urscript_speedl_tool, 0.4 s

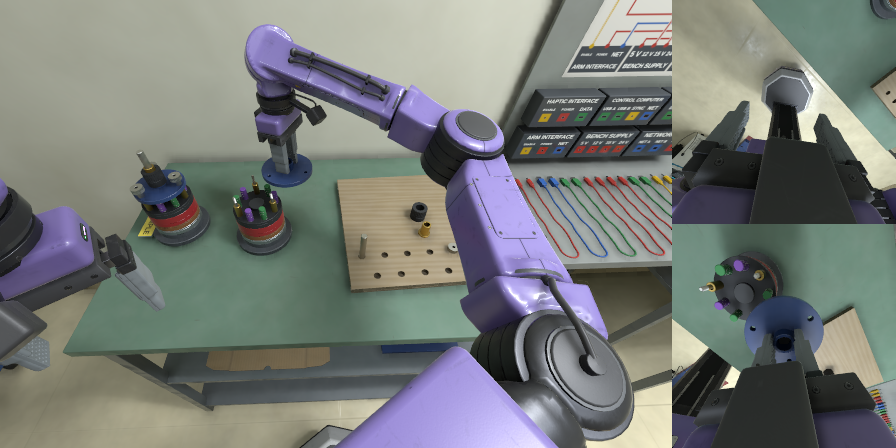R -107 388 520, 0 100 -1, 35 0 94, 29. L -239 285 120, 0 100 0, 82 0 57, 94. Base. Head -34 49. Camera 591, 0 75 66, 100 0 0

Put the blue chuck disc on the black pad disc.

speedl(in_tool([0.132, -0.112, -0.027, -0.01, 0.01, -0.04]), a=5) # right
rq_move(201) # right
speedl(in_tool([0.000, 0.000, 0.000, 0.00, 0.00, 0.00]), a=5) # left
rq_move(0) # left
set_base([0.000, 0.000, 0.000])
set_head([0.00, 0.00])
